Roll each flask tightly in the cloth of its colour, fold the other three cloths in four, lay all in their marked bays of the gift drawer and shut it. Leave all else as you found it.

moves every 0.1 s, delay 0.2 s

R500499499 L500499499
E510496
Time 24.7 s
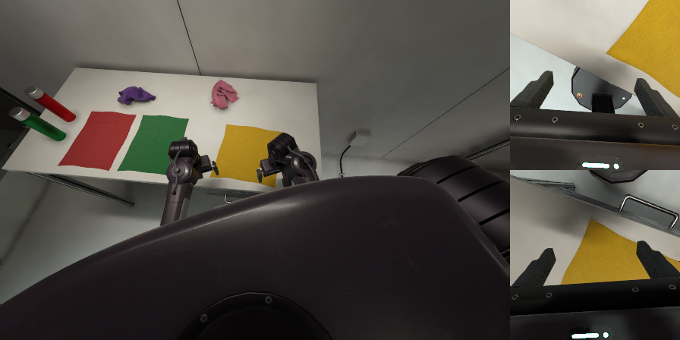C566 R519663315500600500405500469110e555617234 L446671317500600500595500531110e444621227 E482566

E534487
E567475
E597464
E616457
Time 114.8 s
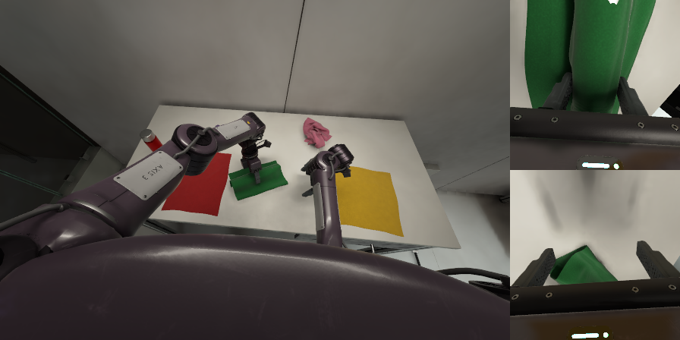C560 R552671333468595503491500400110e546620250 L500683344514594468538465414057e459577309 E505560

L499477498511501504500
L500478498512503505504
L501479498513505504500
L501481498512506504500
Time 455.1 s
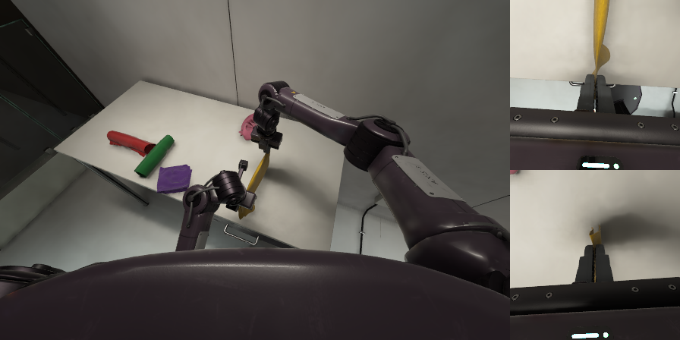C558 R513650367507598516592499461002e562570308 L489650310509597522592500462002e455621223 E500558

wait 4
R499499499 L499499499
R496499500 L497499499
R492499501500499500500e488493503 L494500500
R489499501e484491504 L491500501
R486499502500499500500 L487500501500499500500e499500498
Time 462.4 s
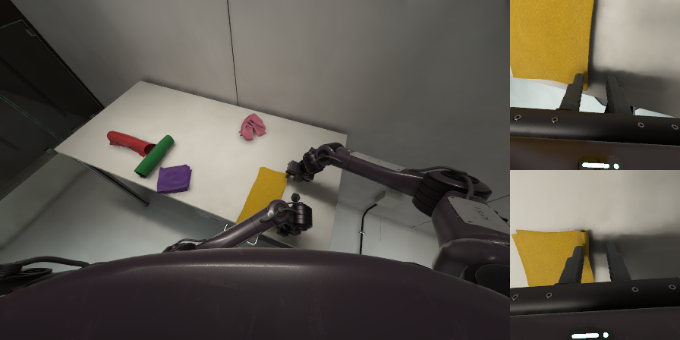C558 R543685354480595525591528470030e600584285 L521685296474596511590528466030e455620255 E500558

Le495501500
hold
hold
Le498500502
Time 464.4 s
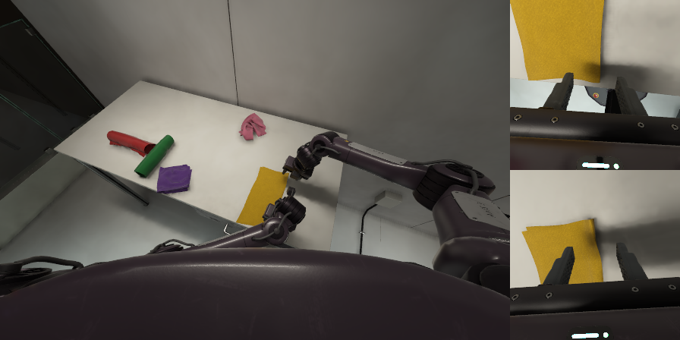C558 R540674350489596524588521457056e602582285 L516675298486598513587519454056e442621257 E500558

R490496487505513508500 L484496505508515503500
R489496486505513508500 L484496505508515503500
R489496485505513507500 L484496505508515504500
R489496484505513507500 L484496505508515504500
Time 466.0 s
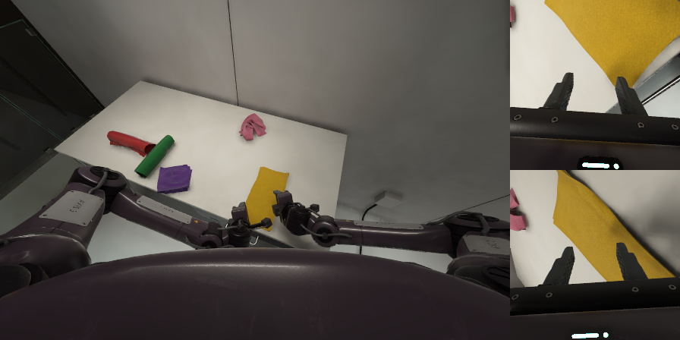C558 R522670317484575564515566426056e609594265 L488670308505575566513565425056e412581297 E500558

R497499490503505502500 L496501498501505501500e497506496
R497498492502504502500 L496500499501505501500e481527477
R496498491501504502500 L489499500503503502500e483525477
R496499490501503501500 L489498500504503502500e492511489
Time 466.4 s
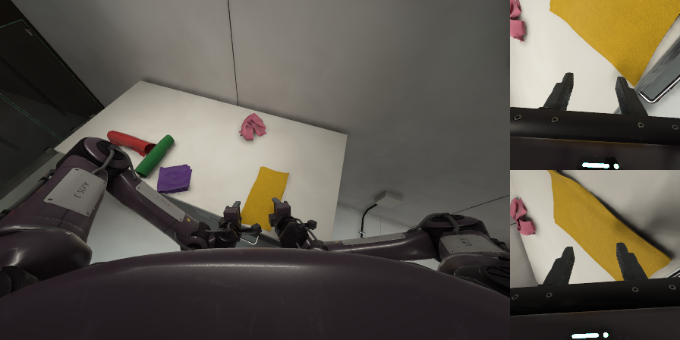C558 R519670311486572568504569428056e604598266 L484670308511573568504568427056e412582296 E500558

R498500494501502500500 L495499500
R500500499501501500500 L499500500
hold
hold
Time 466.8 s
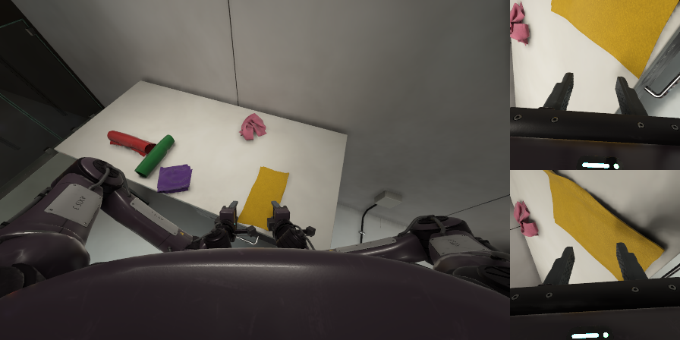C558 R519669309488571570500570429056e602600267 L481670309512570570500570429056e411584294 E500558

hold
R499499498
hold
L501499497
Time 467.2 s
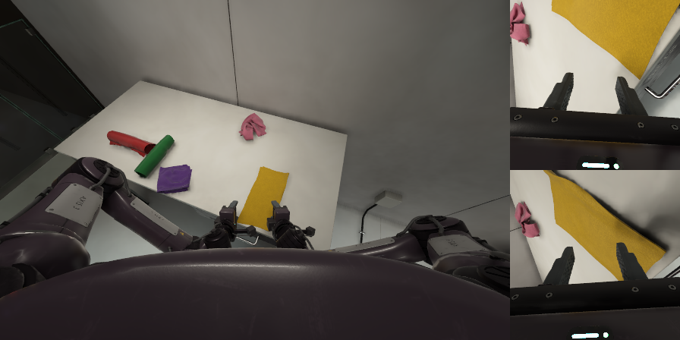C558 R519669309488570570500570429056e601601266 L481670309512570570500570429056e411584294 E500558

hold
hold
hold
hold
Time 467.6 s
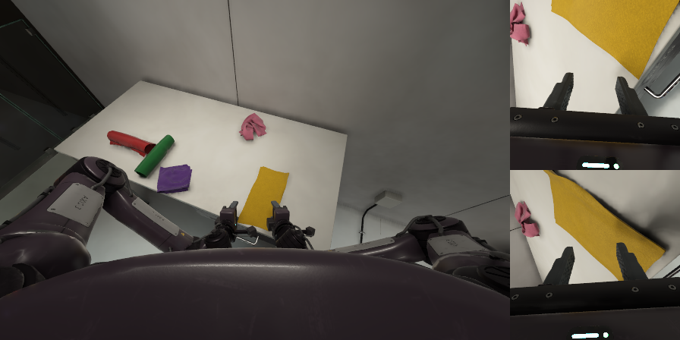C558 R518669309488570570500570429056e601601266 L481669309512570570500570429056e411585295 E500558

B497504494
B491514481
B483526464
L496499496 B477537450
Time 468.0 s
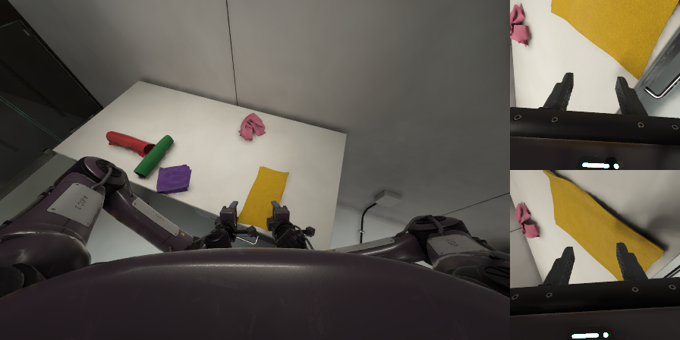C558 R518670308488571570500570429056e600600265 L480670308512571570500570429056e410584293 E500558

B472544441
B470548436
B471548436
B474544441
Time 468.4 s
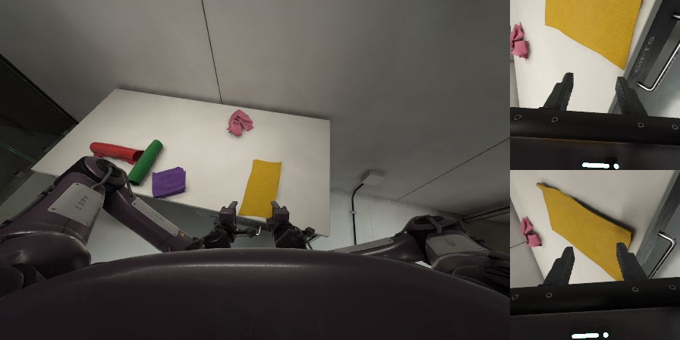C558 R518669309488570570500571429056e600601267 L481669309512570570500571429056e411584295 E500558

B478536450
B484525464
B491513481
hold
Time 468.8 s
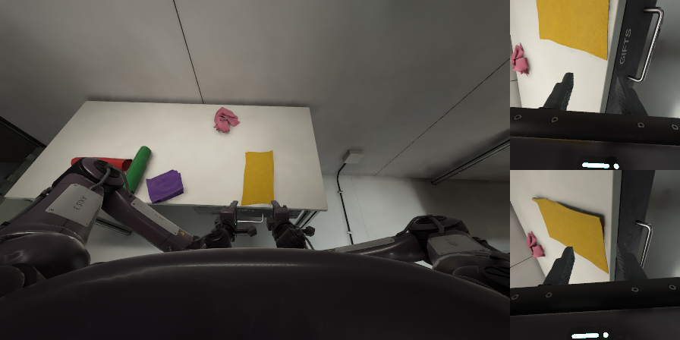C558 R519669310488570570500571429056e603601268 L482670310512570570500571429056e412585295 E500558

hold
hold
hold
hold
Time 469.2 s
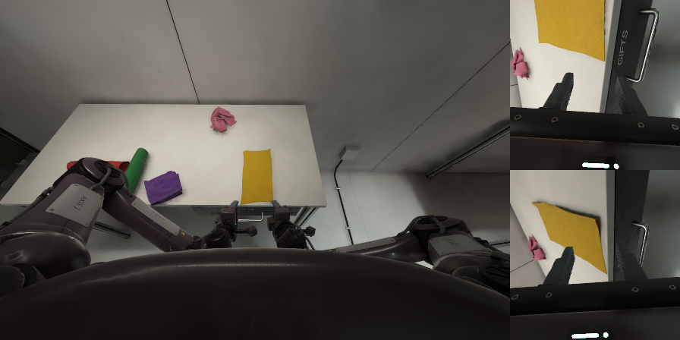C558 R518670309488570570500570429056e601600266 L481670309512571570500570429056e410585294 E500558

hold
hold
hold
hold
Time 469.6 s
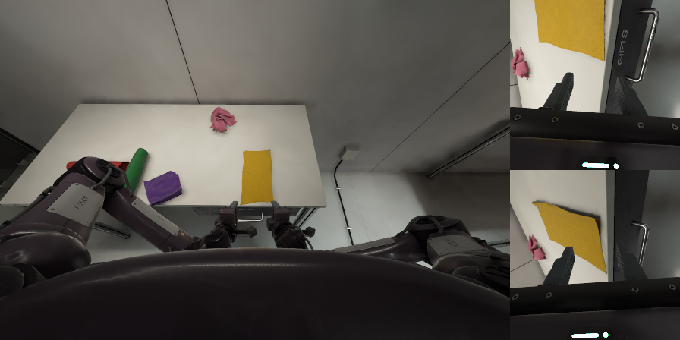C558 R519669309488570570500571429056e602601267 L481670309512570570500571429056e412585295 E500558

R500499501501500500488 L501499501501500500488
R499499504 L502499503e495504495
R498499508502500500500 L503499508502500500500e492508490
R498500513503500500500 L504500513503500500500e494510489
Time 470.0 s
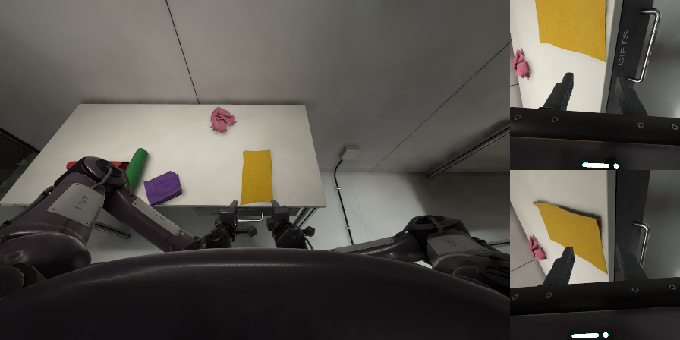C558 R518669310488570571500571430056e601601267 L482669310512570571500571430055e411585294 E500558

R497501518505500500500 L506501518505500500500e497510490
R497502523506500500500 L507502521506500500500e500511491
R497503524506500500500 L508503523507500500500e502512492
R498505524507500500500 L508504524507500500500e504514492
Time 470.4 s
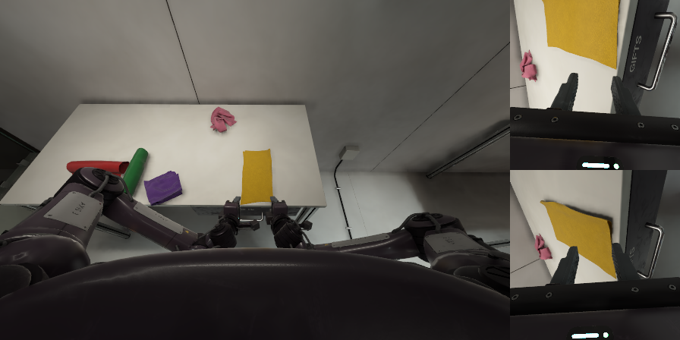C558 R517670319488565575500576435044e599601269 L484670318512565575500576435044e410590290 E500558

R498507523508499500500 L506506524508500500500e506514492
R498509522508499500500 L504509522508500500500e507515490
R499512520506500501500 L503512519506500500500e505514489
R500514517504500501500 L501514516504500500500e505511492
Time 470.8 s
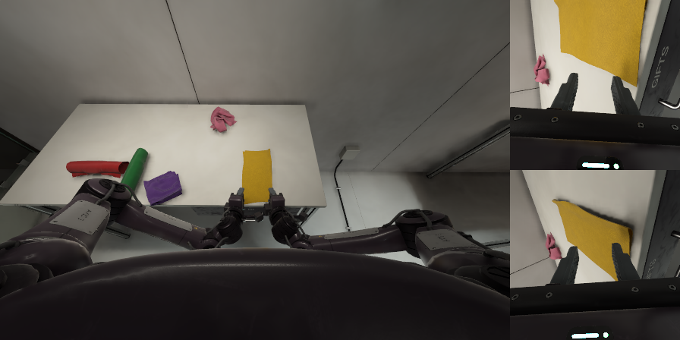C558 R516674329488556582501583444044e595603271 L487674329512556582500583444044e413596286 E500558

R499515511502500500500 L500515511e505507496
R500514505 L500514505
R500510500 L500509502
R500506499 L500505499
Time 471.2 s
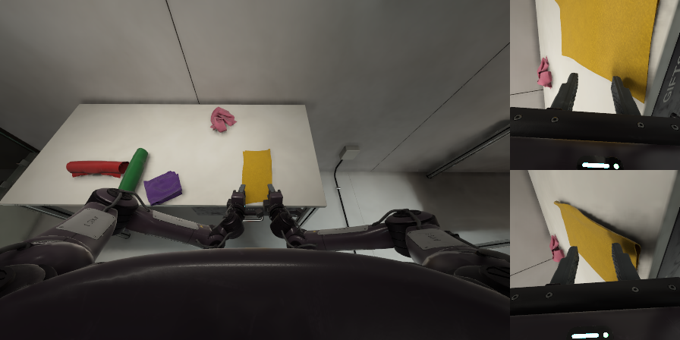C558 R516680335488553584500585447044e591605271 L487680335511553584500585447044e415600283 E500558

L500502498
hold
R500500499 L500500499
hold
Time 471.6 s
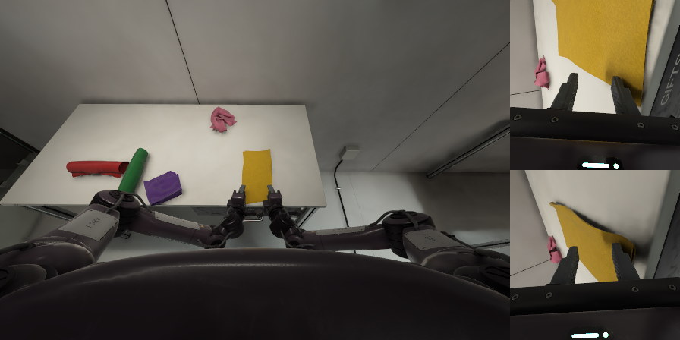C558 R516682336488553584500585447044e590606271 L487682335512553584500585447044e415601283 E500558

hold
hold
hold
L500500500
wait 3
R500501499
R500502499
R500502499
R500503499
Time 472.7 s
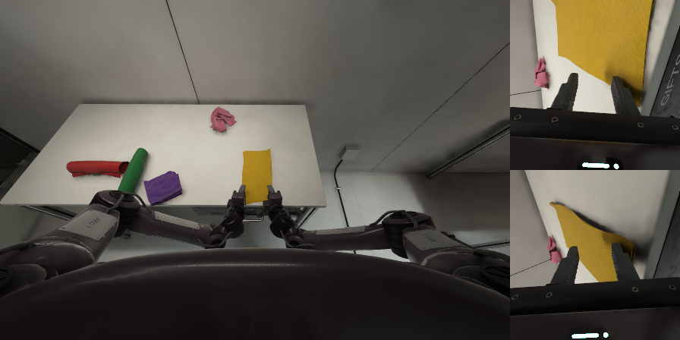C558 R516682336488553584500585447044e590606271 L487682336512553584500585447044e415601283 E500558

L500501499
hold
R500502496 L500500497
R500502493 L500500494
R500502491 L500501492
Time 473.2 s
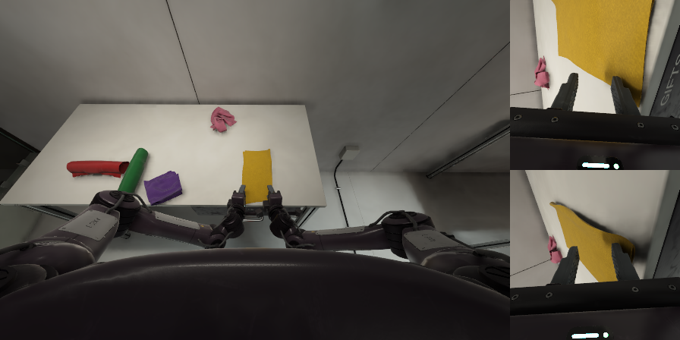C558 R516682335488552584500585447044e590606271 L487682336512553584500585447044e416601283 E500558

R500502489 L500500491
R500502489 L500500491
R500502490 L500500492
R500503490 L500501493
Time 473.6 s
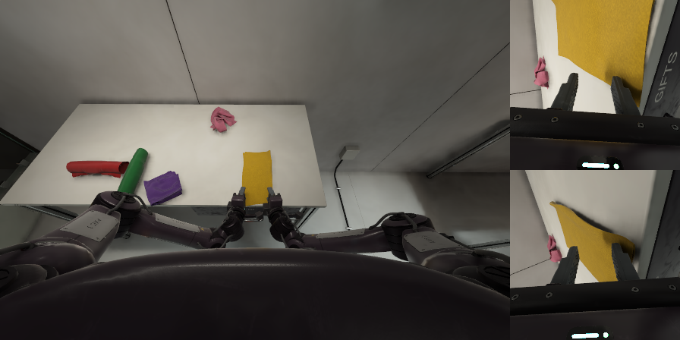C558 R516682332488552584500585447044e590607270 L487682332512553584500585447044e416602282 E500558

R500503490 L500501493
R500503490 L500500492
R500503490 L500501492
R501503492 L500501495
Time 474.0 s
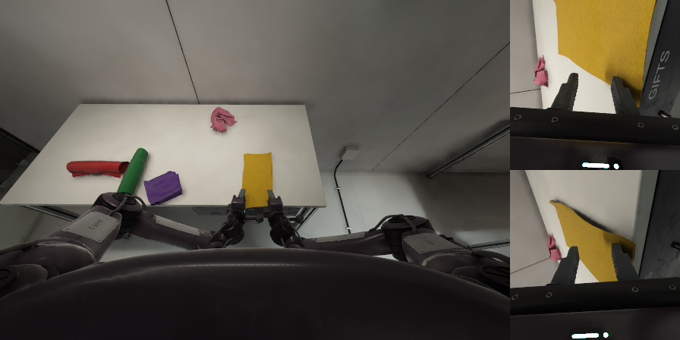C558 R516682329488552584500585447043e590607269 L487682330512553584500585447044e416602282 E500558

hold
L499500498500500500500
hold
hold
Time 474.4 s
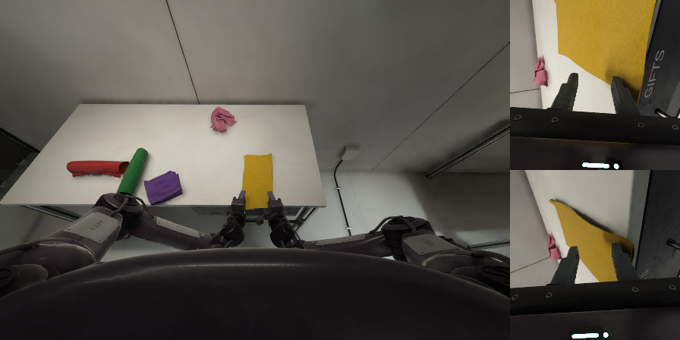C558 R516682328488552584500585448043e590607268 L487682329512553584500585447044e416603282 E500558

hold
R500501497 L500499498
R500499497 L499498497e496502495
R500497496 L499496495e495503492
R500495494 L499494491501500499500e496502493
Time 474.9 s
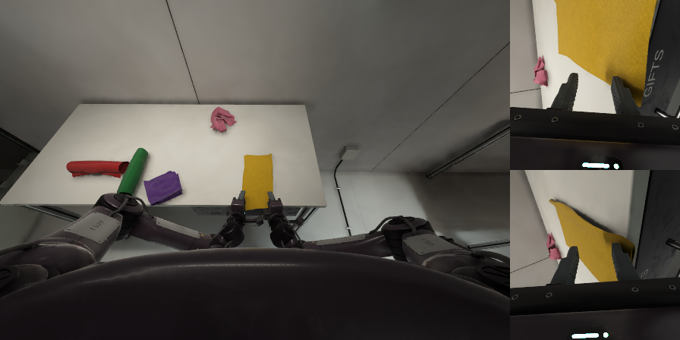C558 R516682327488553584500585447044e590607268 L487682328512553584500585447044e416603280 E500558

R500496490500500499500 L500495486e499503494
R500498485 L500498483e499507491
R500499482500500500500 L501499482500500500500e498510486
R500500481 L500499482e497510483
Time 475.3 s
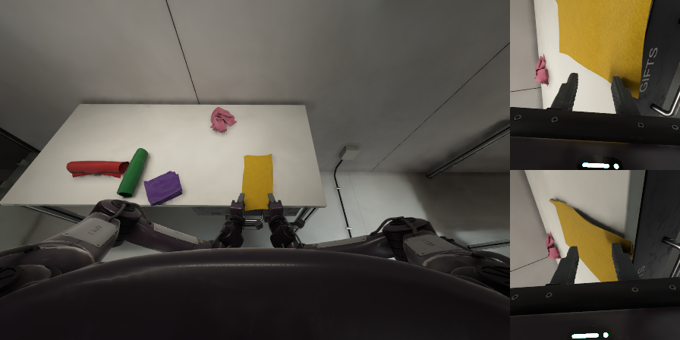C558 R516681323488553584501585447044e591608267 L487680323512552584500585447044e415605277 E500558

R500500481 L500500482e498509482
R499501481 L500502483e499509482
R499506484 L500506485e500509481
R500511488 L500511487e501509481
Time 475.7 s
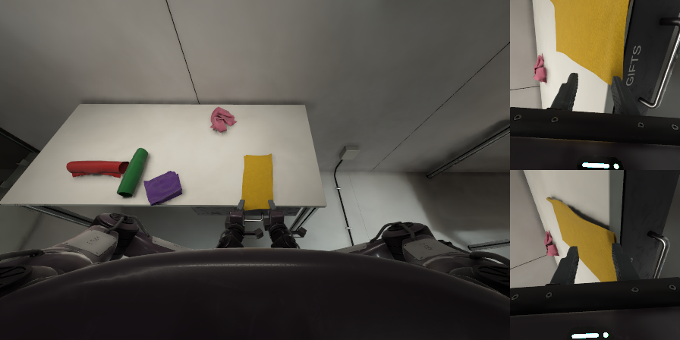C558 R516681315488553584501584446044e590609264 L487681315512553584500585447044e414610269 E500558

R501512491 L500512491e501508485
R500510493 L500510494e501506489
R500506496 L500506496
R500504498 L500504497
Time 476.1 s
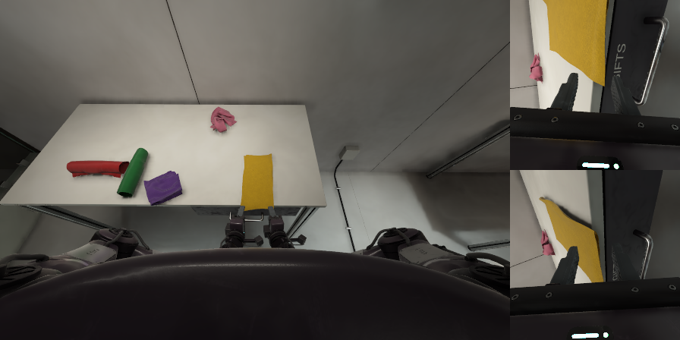C558 R516686311488553584501585447044e588611262 L487685312512553584500585447044e414613262 E500558

R500502498
hold
hold
hold
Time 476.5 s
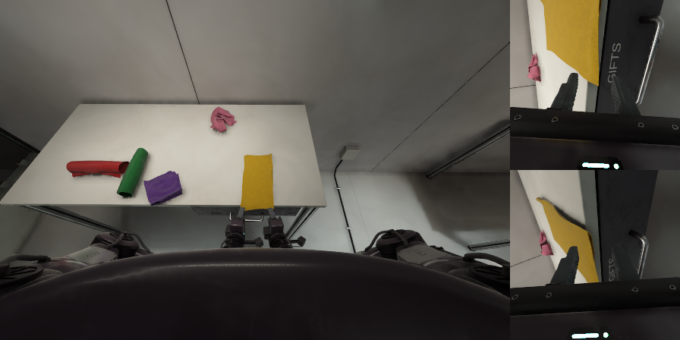C558 R516687311488553584501585447044e588612262 L487686311512553584500585447044e415613262 E500558

hold
hold
R501500500
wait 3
R499501501 L500501500
R499502503 L500503502
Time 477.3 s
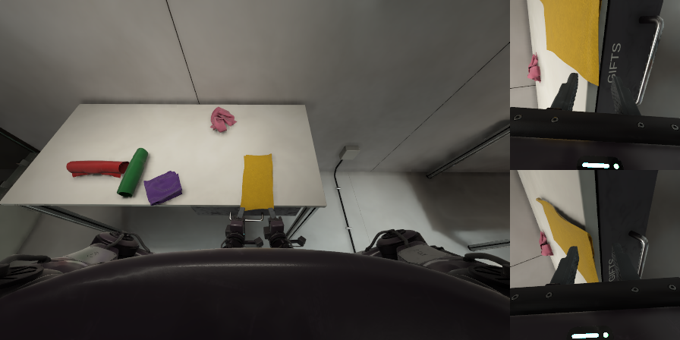C558 R517687311488553584501585447044e588612262 L487686311512553584500585447044e415613262 E500558

R499504506 L500505506
R499505510500500501500 L500507510
R500504512 L500506512
R500503513 L500503513
